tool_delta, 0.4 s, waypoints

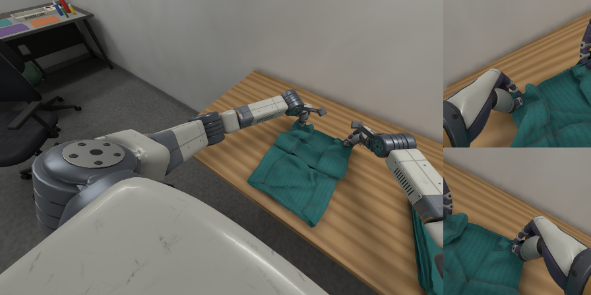R 524 558 429, -13 96 26, 61 -13 78, 0, tips 15 38 123, 17 52 124, 7 45 63, -10 43 56, -22 42 51. L 376 560 539, 28 96 -6, -61 13 -78, 0, tips 16 -39 123, 17 -55 125, 7 -46 62, -10 -44 55, -22 -42 50. Base. Head 39 54. Camera 609, 0 81 58, 100 0 0

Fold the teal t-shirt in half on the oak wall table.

R501501497t505534482i507469481r500500500l500500500 L501499497t502484494i502515494m500500500r500500500l501501501 B500500500
